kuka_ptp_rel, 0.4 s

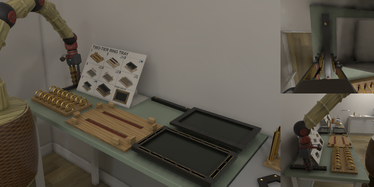R joints -28 44 23 65 -11 53 30, 671 293 12, 2 -17 -99, 10 -98 17, 23. Torso joints 245. Base. Camera -325 -1172 635, 68 63 -37, 68 -73 2

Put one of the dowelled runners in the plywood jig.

PTP_REL {A1 -0.66, A2 -3.12, A3 -1.13, A4 1.04, A5 0.50, A6 3.21, A7 -0.13}
GRIP(10.2)
